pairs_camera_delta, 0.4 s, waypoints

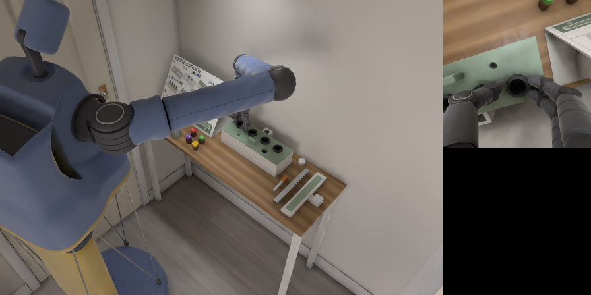R 98 -125 1966, -1 69 73, -44 -66 62, 41, tips 0 -33 176, 15 31 178, -15 30 178. Base. Camera 1441, 0 -69 -72

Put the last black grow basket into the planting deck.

position x=+0 y=+0 z=+0 grip=+5 thumb thumb_x=+0 thumb_y=-3 thumb_z=+0 index index_x=+0 index_y=+3 index_z=+0 middle middle_x=+0 middle_y=+3 middle_z=+0
